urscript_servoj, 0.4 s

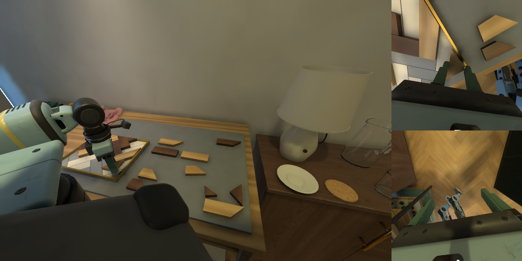R joints 146 96 -92 139 -73 109 -99, 287 -401 148, 1 -1 -100, -57 -82 0, 110. L joints 120 140 -85 135 94 -94 -7, 140 544 69, 1 0 -100, -5 -100 0, 38. Torso joints 381. Base. Head 55 32. Camera 175 73 445, 49 69 -53, 82 -57 0
servoj([2.5551, 1.6801, -1.6001, 2.4276, -1.2695, 1.8972, -1.7365]) # right
rq_move(0) # right
servoj([2.0920, 2.4384, -1.4804, 2.3538, 1.6390, -1.6389, -0.1300]) # left
rq_move(168) # left
set_torso([0.381])
set_base([0.000, 0.000, 0.0000])
set_head([0.9613, 0.5594])

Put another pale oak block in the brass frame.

servoj([2.0897, 2.4511, -1.4868, 2.3538, 1.6330, -1.6344, -0.1624]) # left
rq_move(191) # left
set_head([0.9593, 0.5593])
